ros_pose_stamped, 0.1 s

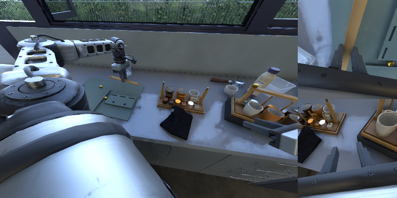R 502 -53 123, 40 71 -58, 87 -49 0, 41. L 348 578 69, 1 1 -100, -91 -41 -1, 19. Base. Head 48 45. Camera 95 60 439, 48 52 -71, 74 -67 0
right_pose: {position: {x: 0.5022, y: -0.0531, z: 0.1235}, orientation: {x: -0.765, y: -0.450, z: -0.397, w: 0.233}}
right_gripper: {position: 0.0410}
left_pose: {position: {x: 0.3480, y: 0.5779, z: 0.0688}, orientation: {x: -0.839, y: 0.543, z: -0.001, w: 0.005}}
left_gripper: {position: 0.0189}
base: {forward: 0.0000, left: 0.0000, turn_left: 0.000}
head: {pan: 0.831, tilt: 0.785}

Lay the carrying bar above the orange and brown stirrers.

right_pose: {position: {x: 0.5022, y: -0.0534, z: 0.1236}, orientation: {x: -0.765, y: -0.450, z: -0.397, w: 0.233}}
left_pose: {position: {x: 0.3674, y: 0.5340, z: 0.0951}, orientation: {x: -0.846, y: 0.533, z: -0.001, w: 0.003}}
left_gripper: {position: 0.0089}
